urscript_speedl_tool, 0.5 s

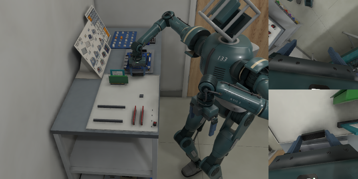R -18 1032 1501, 0 100 0, -100 0 2, 79. L 250 802 775, 0 100 0, 50 0 -87, 110. Base. Camera 1916, -3 62 79, 100 4 0

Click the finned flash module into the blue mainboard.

speedl(in_tool([-0.123, 0.009, -0.148, -0.01, 0.00, 0.05]), a=5) # right
rq_move(96) # right
speedl(in_tool([0.000, 0.000, 0.000, 0.00, 0.00, 0.00]), a=5) # left
rq_move(0) # left
set_base([0.000, 0.000, 0.000])
